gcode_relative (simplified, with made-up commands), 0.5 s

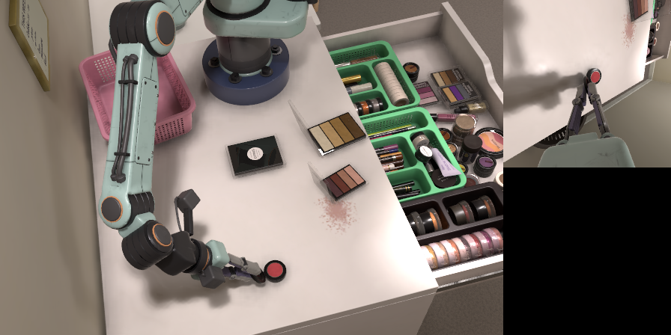R 445 73 43, -28 49 -83, -41 72 56, 4. Camera 791 193 799, -57 -15 -81, -15 99 -8

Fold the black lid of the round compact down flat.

G91 G1 X-6.6 Y11.3 Z6.5 A-18.6 B-10.6 C1.7 S0.0
